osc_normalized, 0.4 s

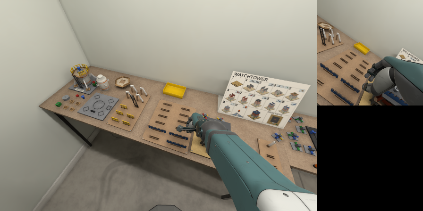R 80 550 205, -18 8 -98, 33 94 2, 14, tips 16 32 124, 24 61 126, 7 62 125. Base. Head 91 50. Camera -63 251 732, -1 64 -77, 100 1 0

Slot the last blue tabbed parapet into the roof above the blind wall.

[0.001, 0.002, 0.002, -0.001, 0.005, 0.005, 0.71, 0.000, 0.000, 0.000, 0.000, 0.000, 0.000, 0.000, 0.000, 0.000, -0.187, -0.005, 0.090, 0.000, 0.000]
